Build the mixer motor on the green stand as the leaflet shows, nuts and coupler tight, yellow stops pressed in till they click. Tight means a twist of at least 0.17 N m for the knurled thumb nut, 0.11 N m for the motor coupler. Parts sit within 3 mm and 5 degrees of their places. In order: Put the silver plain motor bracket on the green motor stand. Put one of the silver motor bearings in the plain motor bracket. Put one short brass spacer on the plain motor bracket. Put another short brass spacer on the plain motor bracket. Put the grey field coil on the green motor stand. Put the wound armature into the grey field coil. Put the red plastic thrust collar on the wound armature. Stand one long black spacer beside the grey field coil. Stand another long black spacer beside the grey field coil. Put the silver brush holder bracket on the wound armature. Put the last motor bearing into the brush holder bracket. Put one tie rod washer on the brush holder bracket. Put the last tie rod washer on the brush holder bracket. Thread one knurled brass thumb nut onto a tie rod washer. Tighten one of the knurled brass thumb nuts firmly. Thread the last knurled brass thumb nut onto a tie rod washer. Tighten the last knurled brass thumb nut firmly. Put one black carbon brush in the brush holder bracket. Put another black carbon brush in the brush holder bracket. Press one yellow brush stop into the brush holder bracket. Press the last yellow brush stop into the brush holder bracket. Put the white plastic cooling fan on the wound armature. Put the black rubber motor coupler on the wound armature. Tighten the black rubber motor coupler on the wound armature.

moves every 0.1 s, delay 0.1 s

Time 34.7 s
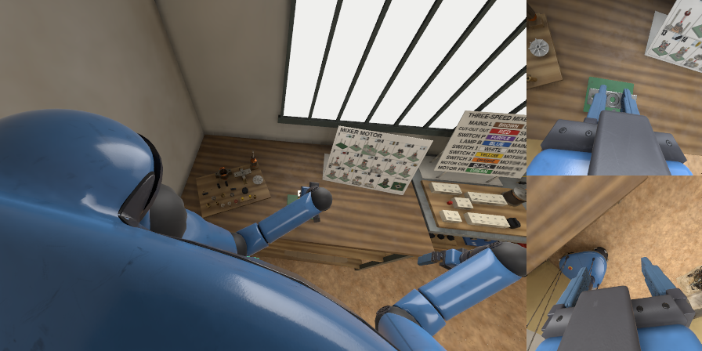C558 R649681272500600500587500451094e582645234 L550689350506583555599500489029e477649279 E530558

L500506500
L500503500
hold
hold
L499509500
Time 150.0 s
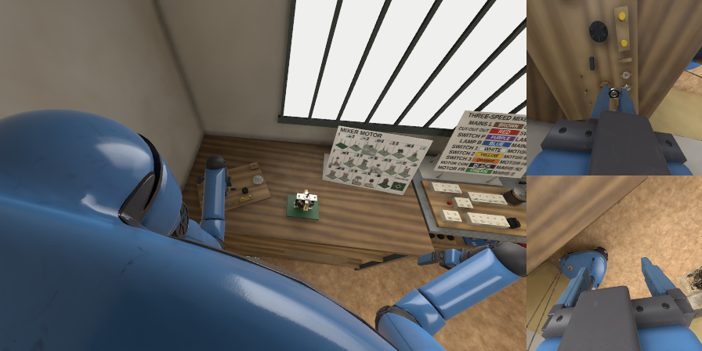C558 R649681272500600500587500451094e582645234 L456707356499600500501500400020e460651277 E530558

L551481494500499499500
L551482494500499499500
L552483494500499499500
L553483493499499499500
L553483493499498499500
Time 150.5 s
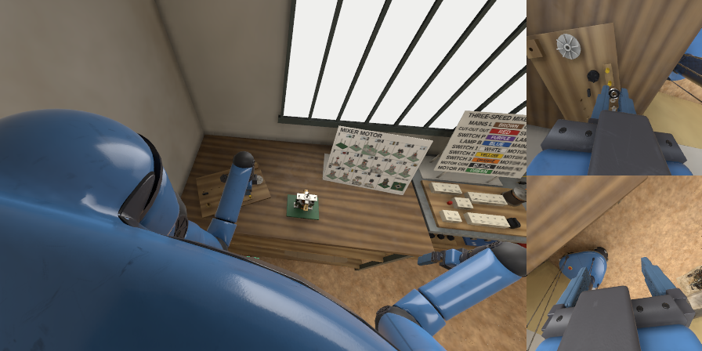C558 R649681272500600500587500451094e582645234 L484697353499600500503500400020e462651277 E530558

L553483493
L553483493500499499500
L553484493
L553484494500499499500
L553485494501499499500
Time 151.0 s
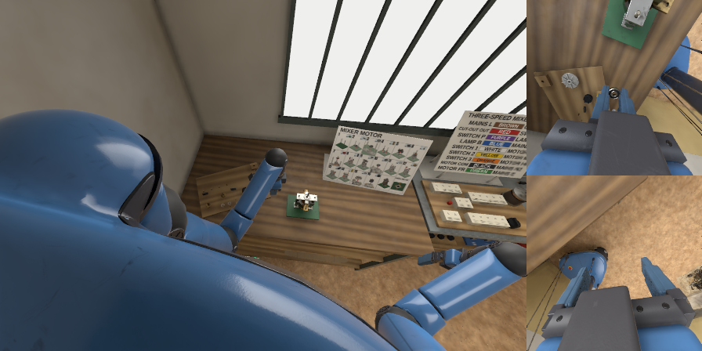C558 R649681272500600500587500451094e582645234 L513688349500600500505500400020e469650284 E530558

L553487495501499498500
L551491495500499499500
L548495496499499500500
L540500498499499500500
L532505500499499500500
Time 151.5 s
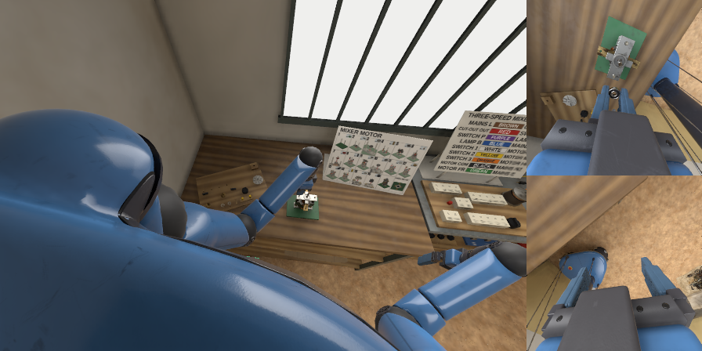C558 R649681272500600500587500451094e582645234 L541683347500600501507501400020e483645293 E530558

L522508500
L514507500
L506503500
hold
hold
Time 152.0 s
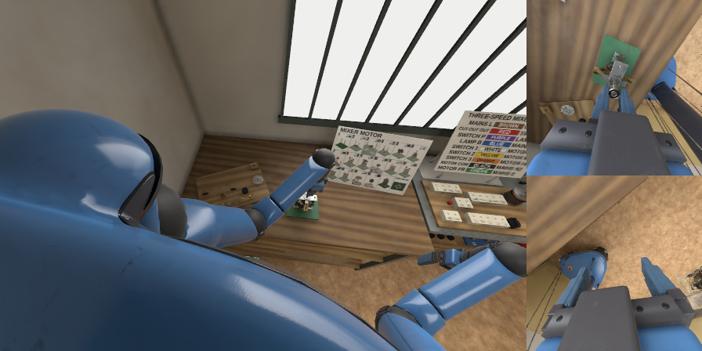C558 R649681272500600500587500451094e582645234 L550686347500600500507500400020e490642296 E530558

hold
L500500500
hold
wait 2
L500505500
L500509500
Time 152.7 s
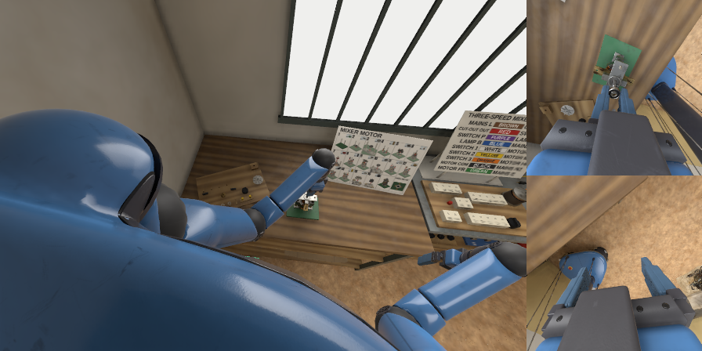C558 R649681272500600500587500451094e582645234 L550686347500600500507500400020e490642296 E530558

L499509500
L500507500
L500507500
L500505500
L500502500
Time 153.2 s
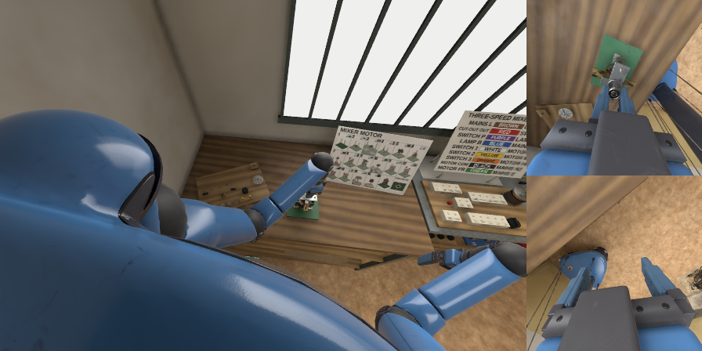C558 R649681272500600500587500451094e582645234 L549691347500600500507500400020e490643296 E530558

hold
hold
L500504500
L500509500
L499511499
L500509500
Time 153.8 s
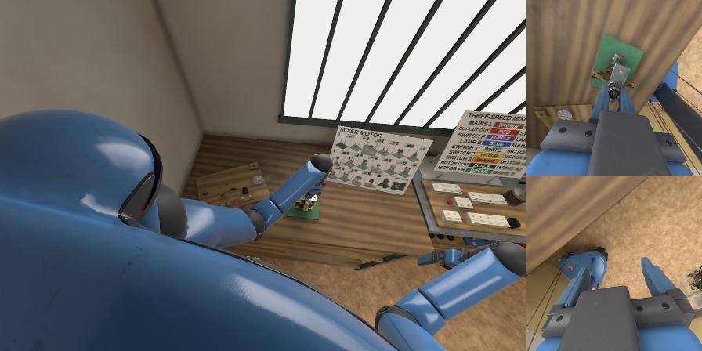C558 R649681272500600500587500451094e582645234 L550693347500600500507500400020e489643296 E530558

L500507500
L500505500
L500503500
hold
hold
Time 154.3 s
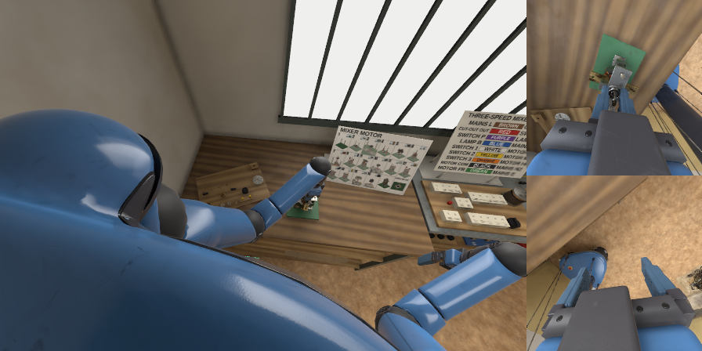C558 R649681272500600500587500451094e582645234 L550697347500600500507500400020e489643295 E530558

L500500500500500500515
L500500500500500500507
hold
hold
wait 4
L491494499
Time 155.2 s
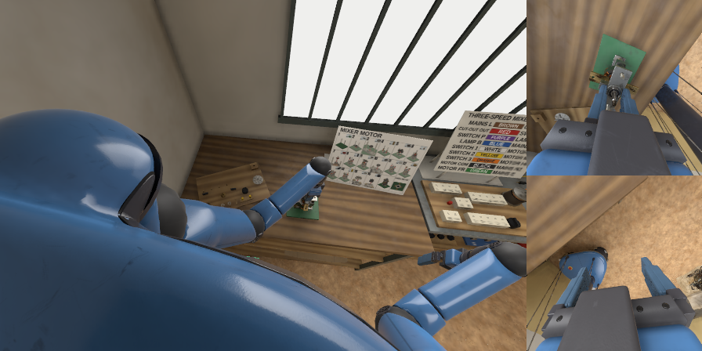C558 R649681272500600500587500451094e582645234 L550697347500600500507500400027e489643295 E530558

L481488499
L474484499500503500500
L469484498500506500503
L462490498500511500500
L457498499500516500500
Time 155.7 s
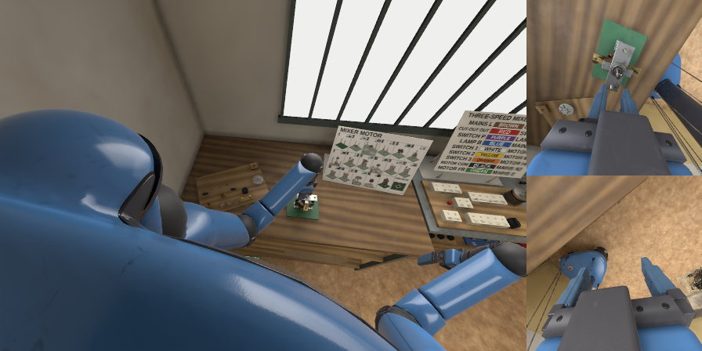C558 R649681272500600500587500451094e582645234 L539691347500600500503500400027e482646292 E530558

L456505500500518500500
L456509500500518501496
L456512499500518501500
L457513499500518500494
L457514498500518500504
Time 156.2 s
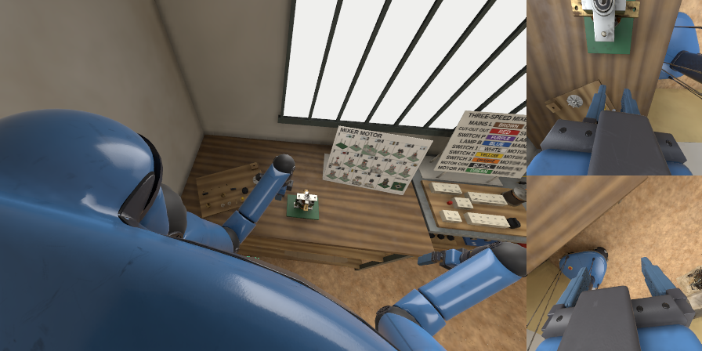C558 R649681272500600500587500451094e582645234 L515693346500600500471500404030e469650283 E530558

L457514498500518501490
L457514498501518501500
L458513498501518501503
L458514499500518500500
L458514499500518500500
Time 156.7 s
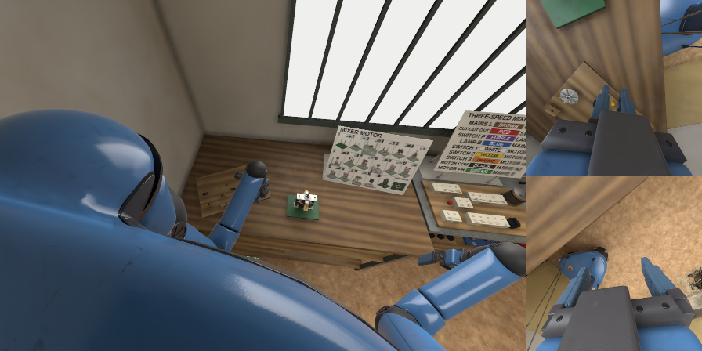C558 R649681272500600500587500451094e582645234 L492701345500600500440500420020e461651272 E530558

L457514500501518501500
L457514501501518501500
L459514503500517501500
L462515504500516501500
L469514508500515501500
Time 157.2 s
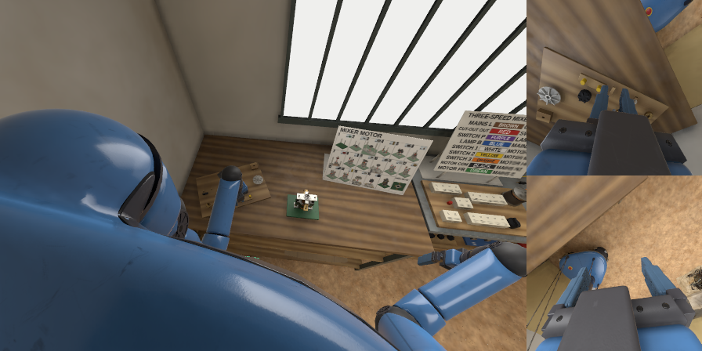C558 R649681272500600500587500451094e582645234 L468709345501600500417500444023e460651265 E530558

L477513510500512501500
L485511511500508500500
L491507509500505500500
L496503505
L499501502501501501500
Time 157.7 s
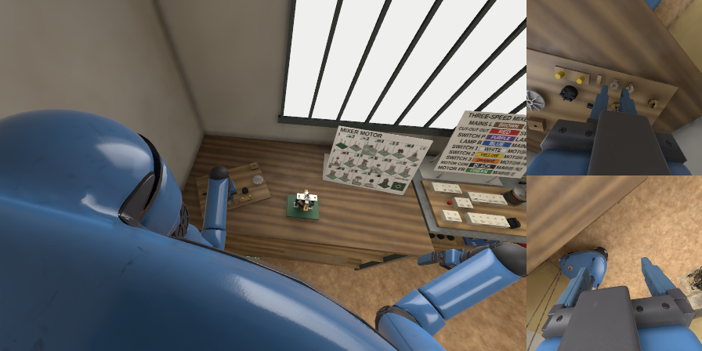C558 R649681272500600500587500451094e582645234 L457715349501600499408500462023e460651270 E530558

L500500500
hold
hold
hold
L500506500
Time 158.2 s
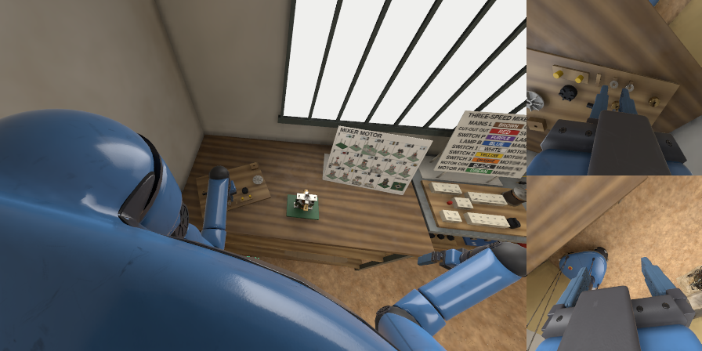C558 R649681272500600500587500451094e582645234 L456716350500600500407500462023e460651270 E530558

L500513500
L500516500
L500515499
L500512499
L500509500
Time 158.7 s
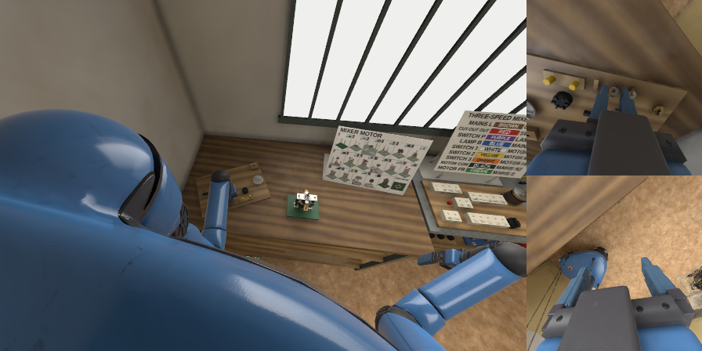C558 R649681272500600500587500451094e582645234 L457723349500600500407500462023e460651271 E530558

hold
L500501500
hold
L500500500500500500497
hold
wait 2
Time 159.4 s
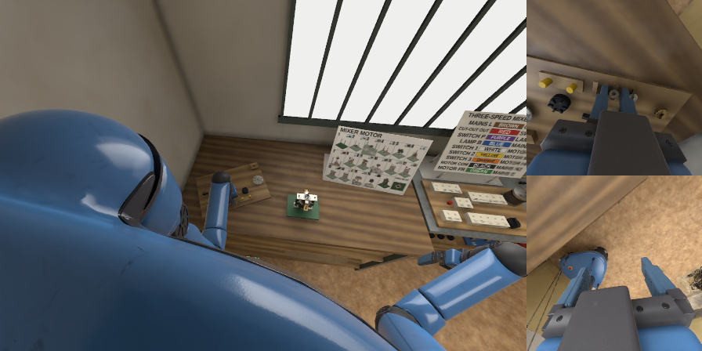C558 R649681272500600500587500451094e582645234 L457725350500600500407500462023e460651271 E530558

L500500499500500500497
hold
L500500500500500500497
hold
L500495500500500500497
L500487500
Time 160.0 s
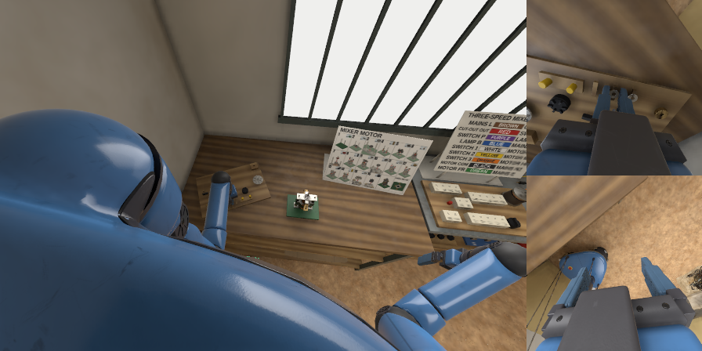C558 R649681272500600500587500451094e582645234 L457725350500600500407500462017e460651271 E530558

L500483500500500500497
L500483500
L500488500
hold
L499499500
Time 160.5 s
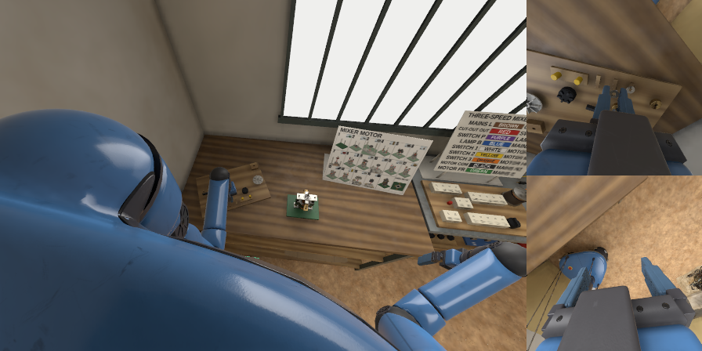C558 R649681272500600500587500451094e582645234 L457717350500600500407500462017e460651270 E530558

hold
hold
L506495494500498500500
L513489489500495500500
L525484488500492500500
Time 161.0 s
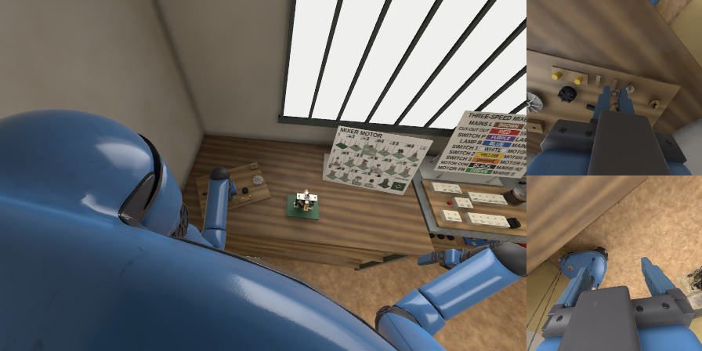C558 R649681271500600500587500451094e582645234 L457716349500600500408500461017e460651269 E530558

L537482491500490500500
L544482496500489499500
L548482500500488499500
L550483504499487500500
L550483506499487500500
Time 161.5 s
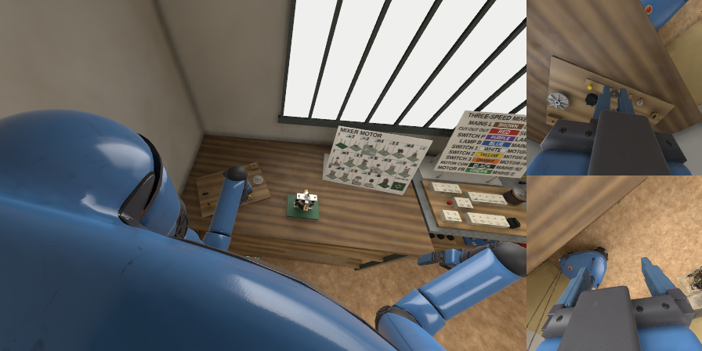C558 R649681272500600500587500451094e582645234 L477707346500600501417500445017e459651267 E530558

L550483506500488499500
L550483505500488499500
L550483505500487499500
L550483506499487499500
L550483505499488499500
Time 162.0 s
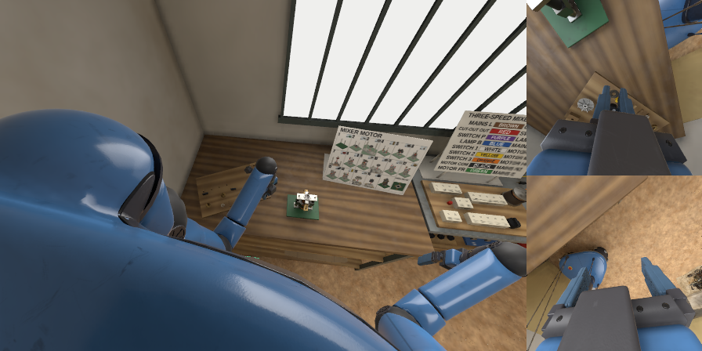C558 R649681272500600500587500451094e582645234 L505698349499600501432500426017e466651280 E530558

L550485504500488500500
L547488502500489500500
L543492499500490499500
L536498496500491499500
L528503494500493499500
